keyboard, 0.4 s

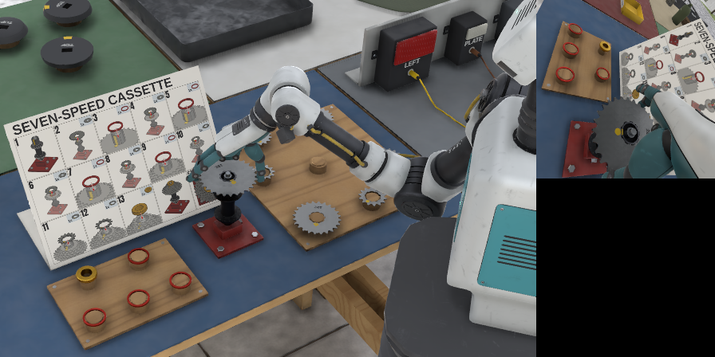R -27 1145 1345, 3 100 2, -99 3 -11, 96, tips 16 0 124, 26 138 103, 3 127 121, -9 40 66, -21 39 60. Base. Camera 1296, 2 65 76, 100 -3 0

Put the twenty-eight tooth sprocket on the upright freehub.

> f12 x1
